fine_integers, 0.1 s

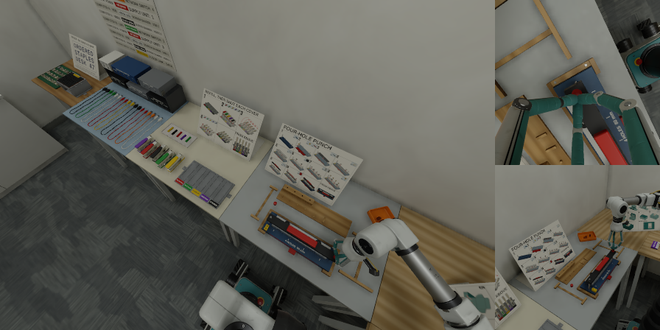R 397 -214 135, 0 0 -100, -49 87 0, 0, tips 0 -5 199, 5 2 200, -4 3 200. Base. Camera 92 28 1042, 45 29 -85, 54 -84 -1
39749,-21435,13456,7974,-30372,45,0,0,-505,19928,460,246,19965,-417,266,19991,0,0,0

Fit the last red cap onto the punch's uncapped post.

40571,-18947,14625,7973,-30373,54,2228,0,-2081,19914,1768,1043,19900,-1773,1013,19927,-7,12,0
